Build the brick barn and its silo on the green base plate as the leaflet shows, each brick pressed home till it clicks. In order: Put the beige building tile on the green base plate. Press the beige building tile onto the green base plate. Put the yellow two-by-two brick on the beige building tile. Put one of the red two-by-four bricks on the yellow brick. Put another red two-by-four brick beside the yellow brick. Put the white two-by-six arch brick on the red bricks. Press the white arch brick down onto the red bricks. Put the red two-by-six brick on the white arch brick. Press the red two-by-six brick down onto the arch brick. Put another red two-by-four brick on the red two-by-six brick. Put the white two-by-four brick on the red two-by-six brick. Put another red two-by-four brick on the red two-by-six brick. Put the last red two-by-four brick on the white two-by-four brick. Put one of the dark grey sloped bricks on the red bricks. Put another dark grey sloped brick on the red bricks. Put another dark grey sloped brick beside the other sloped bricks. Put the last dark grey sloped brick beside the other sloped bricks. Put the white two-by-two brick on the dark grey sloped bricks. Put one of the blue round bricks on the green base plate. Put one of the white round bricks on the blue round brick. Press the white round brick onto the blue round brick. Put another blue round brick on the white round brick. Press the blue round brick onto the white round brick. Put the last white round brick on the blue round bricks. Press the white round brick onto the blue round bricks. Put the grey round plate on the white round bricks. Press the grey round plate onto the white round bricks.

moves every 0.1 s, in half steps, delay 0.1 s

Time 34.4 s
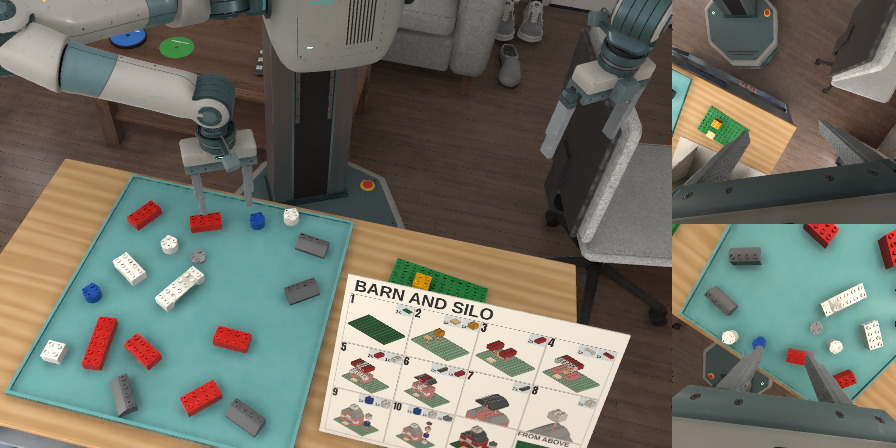C552 R462744450501600499403501475078e379656461 L625696454500600500592500540128e668648525

R454550516
R479542507
R493530504
hold
R499506503
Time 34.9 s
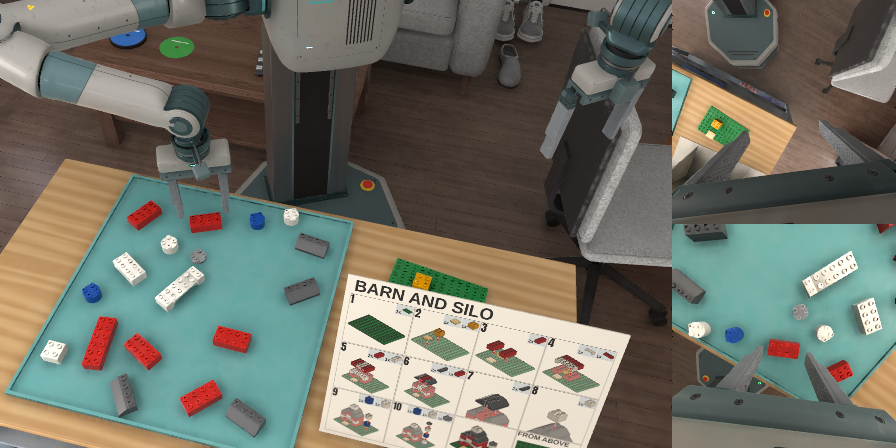C552 R451754453500600500402500479078e370666470 L625697454500600500592500540128e668648525

hold
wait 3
R501498502
R503498501
hold
R503500501
